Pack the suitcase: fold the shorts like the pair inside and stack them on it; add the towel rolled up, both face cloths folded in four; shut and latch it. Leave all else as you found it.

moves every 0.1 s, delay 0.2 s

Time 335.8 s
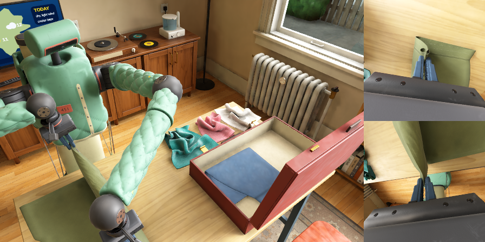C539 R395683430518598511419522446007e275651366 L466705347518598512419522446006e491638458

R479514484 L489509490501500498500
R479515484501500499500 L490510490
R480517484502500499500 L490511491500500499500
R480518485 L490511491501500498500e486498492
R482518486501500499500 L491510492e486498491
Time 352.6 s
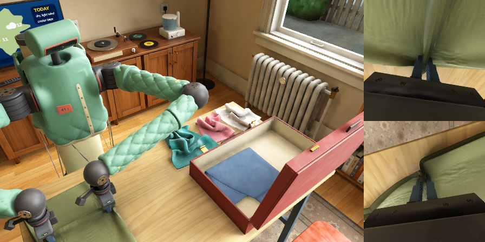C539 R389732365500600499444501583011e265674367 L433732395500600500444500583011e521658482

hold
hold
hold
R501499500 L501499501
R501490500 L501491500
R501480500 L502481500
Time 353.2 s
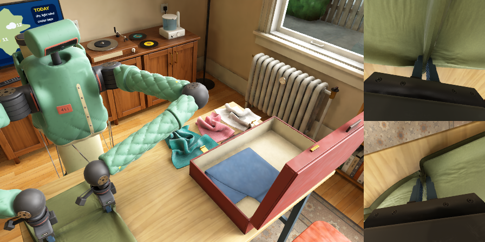C539 R389732365500600499444501583010e265674367 L433731395500600500443500582011e521658482

R501472500 L501472500
R501469500 L501468500e497476503
R501469500 L501469500501501499500
R501470500 L501470500
R501471499500501501500e499485502 L501472499
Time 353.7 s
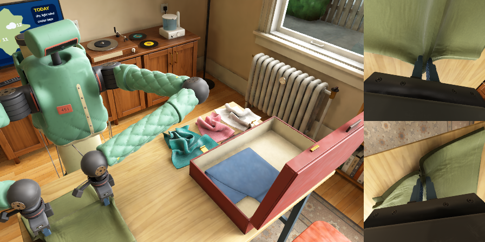C539 R389717365500600500444501583009e265668367 L433716395500600500444500583010e521650484

R502470499e499484502 L502471499
R502470499e499486502 L502471500
R501471500e497485503 L501471500
R502472500501500500500 L501472499
R502472500 L501472499e496481504
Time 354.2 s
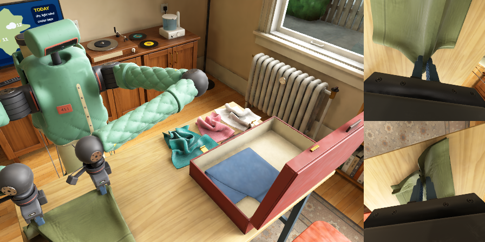C539 R389700365500600500444500583009e266661367 L433700395500600501444500583010e519642485

R502472499 L502473499e496480504
R501473499 L501473500e496481504
R501473500 L501474500e496483504
R503473500 L503474500e496483505
R504473501 L505473501e497483506
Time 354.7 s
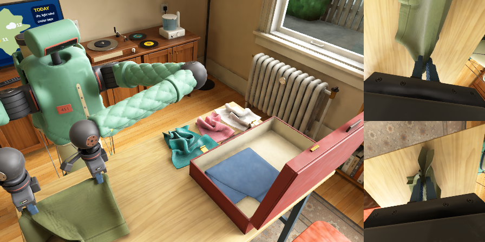C539 R389684365500600500444500583009e268655368 L433684395500600501444500583010e518634487

R507474503 L506474503e498484507
R509475505 L508474504e499483510
R511474506 L511474506
R513474507 L513475507
R515474509e511479502 L515475509
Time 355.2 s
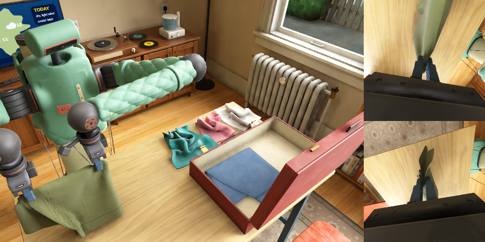C539 R392669367500600500444500583009e274648367 L436669397500600501444500583010e518628491

R516476509e509469506 L516476510
R517475510e511470506 L517475510
R518475511e514477504 L518475511
R519477511e514476505 L519476511
R520477511e512468509 L519477511
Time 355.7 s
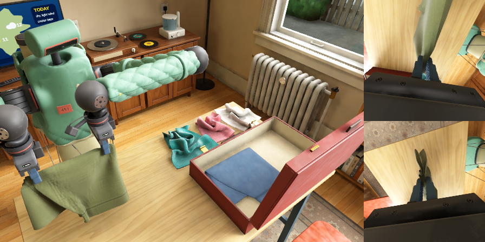C539 R400654373499600500444499583009e282636368 L444654403500600500444500583010e520623499

R516481509e509472509 L516481509
R511487507 L511487507
R506495503 L506495502
hold
L501502499
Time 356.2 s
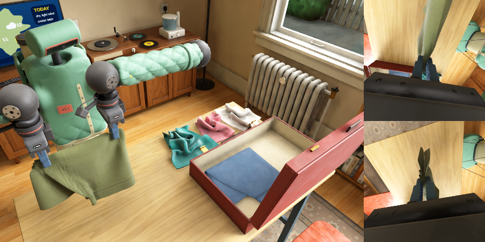C539 R407645378500600500444500583009e289626371 L451645407500600500444500583010e522620504

hold
R502500500
hold
L502501500
L503501501
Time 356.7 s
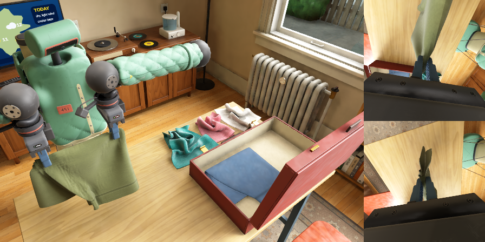C539 R407645377500600500444499583009e289626371 L451645407500600501444500583010e522620505

hold
hold
hold
hold
hold
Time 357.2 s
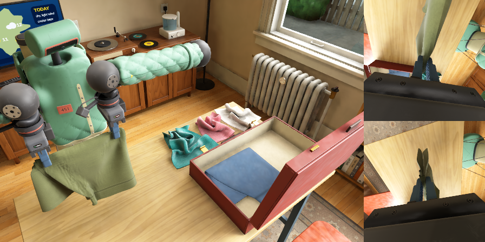C539 R407645377500600500444499583009e289626371 L451645408500600501444500583010e522620505

hold
hold
hold
hold
hold
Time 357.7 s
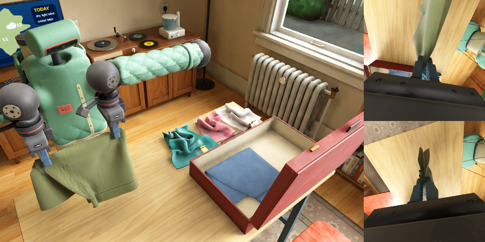C539 R407645377500600500444499583009e289626371 L451645407500600501444500583010e522620505

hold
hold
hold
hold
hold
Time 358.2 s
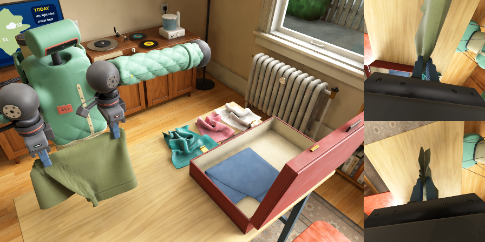C539 R407645377500600500444499583009e289626371 L451645407500600501444500583010e522620505

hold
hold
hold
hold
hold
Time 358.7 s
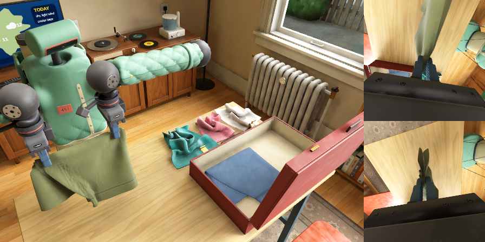C539 R407645377500600500444499583009e289626371 L451645407500600501444500583010e522620505

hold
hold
L501501499
hold
hold
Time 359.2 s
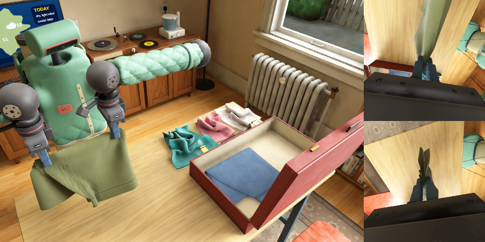C539 R407645377500600500444499583009e289626371 L451645407500600501444500583010e522620505

hold
hold
hold
hold
hold
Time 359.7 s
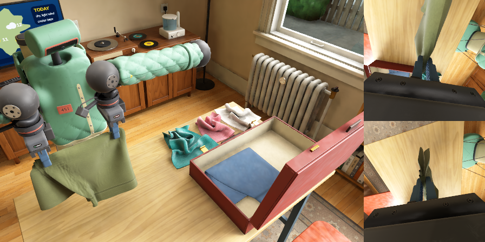C539 R407645377500600500444499583009e289626371 L451645407500600501444500583010e522620505

hold
B500506500
B501516500
B501526500
B501536500
B502546500
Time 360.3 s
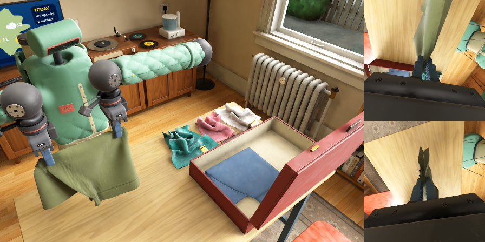C539 R413645380500600501444499583009e295626374 L456645411501600501444500583010e528621509

B502554500
B502559500
B503564500
B503566500
B502565501
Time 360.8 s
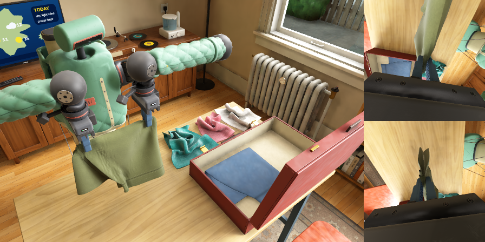C539 R438645396500600500444500583009e320626390 L481645426500600501444500583010e553621524

B502561501
B502557500
B502552500
B502545500
B501535500
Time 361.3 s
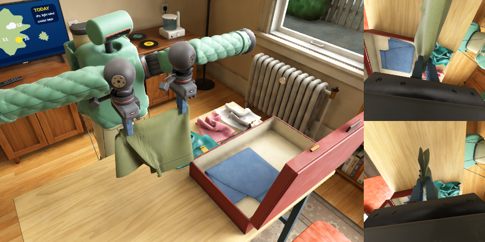C539 R466645414500600500444499583009e347626407 L509645444500600501444500583010e580620541

B501523501
B501512501
hold
hold
hold
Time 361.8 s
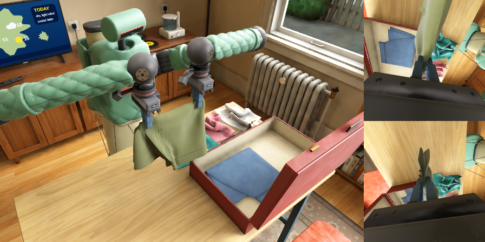C539 R475645419500600500444499583009e356626412 L519645449500600501444500583010e590620546

hold
hold
hold
hold
hold
